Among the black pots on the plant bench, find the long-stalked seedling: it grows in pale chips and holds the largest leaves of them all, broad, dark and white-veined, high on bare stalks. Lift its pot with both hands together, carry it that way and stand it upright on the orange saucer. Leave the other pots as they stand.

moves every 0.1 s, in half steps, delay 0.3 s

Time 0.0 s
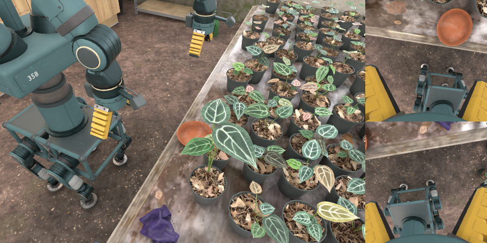C546 R463604347500600500460500408087e411489360 L519598430500600500460500409087e463498466

hold
R500504500 L500504500
R500516500e500516500 L500516500e500516500
R500534500e500534500 L500534500e500534500
R500548500e502546500 L500548500e502546500
R500550500e504546500 L502548500e502544500
R500548500e504546500 L500548500e502544498
R500542500e500540500 L500542500e500540500
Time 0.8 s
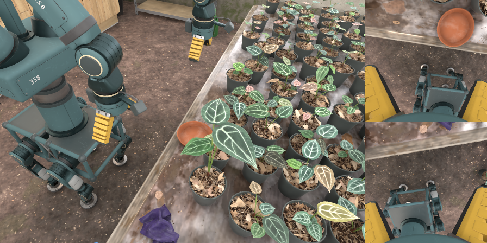C546 R463609347500600500460500408087e412493360 L519603430500600500460500409087e463502466

R500540500e500540500 L500540500e500540500
R500536500e498538500 L500538500e498538500
R500536500e498538500 L500536500e498538500
R500534500e496536500 L500534500e498538502
R500524500e492530501 L500524500e496530502
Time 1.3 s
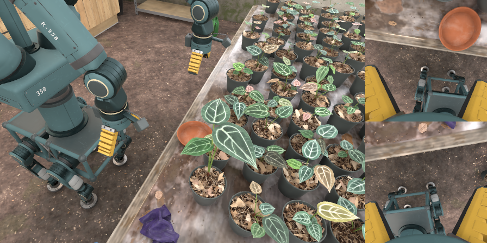C546 R463622347500600500460500408087e413505360 L519616430500600500460500409087e464514466

hold
hold
hold
hold
hold
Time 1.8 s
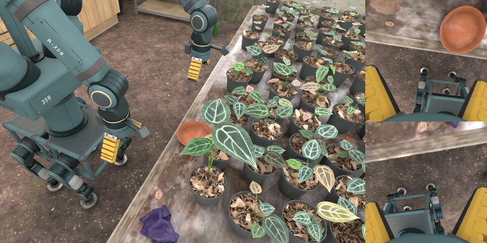C546 R463628347500600500460500408087e411513360 L519621430500600500460500409087e463522466

R503502494498494498483 L495502492508508495484
R507504489494488495467 L493504483515518489467
R511508483491480493500 L487506469523528484500
R514508481489474491460 L483506463527536482460
R518508476487472489460 L480508455528540480464
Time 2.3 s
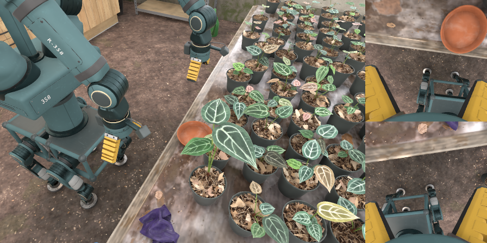C546 R463628346501600498463499407087e411513360 L519622429503600504456505410087e462521465

R518508476485472487466 L478508456528540478470
R520510476485470485500 L478510454526542478500
R522510476485468485482 L476510452524544478482
R524510474485464483500 L474512450522544478500
R524510474482462481492 L474514448518542478492
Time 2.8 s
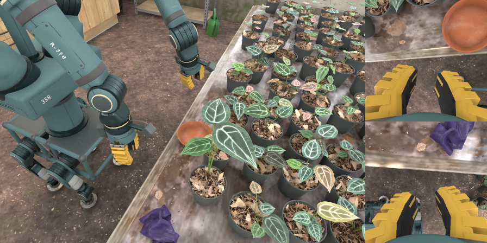C546 R468630340513599489486490401022e413514360 L514624418526594523432534435021e456519447

R526512474482462481500 L469516444516544479500
R532514473480460480500 L467518441514546479500
R532514471480458478500 L469518440508542479500e436516425
R530514471480456476500 L469520440504540480500
R530514471480458476500 L471522440500536480500
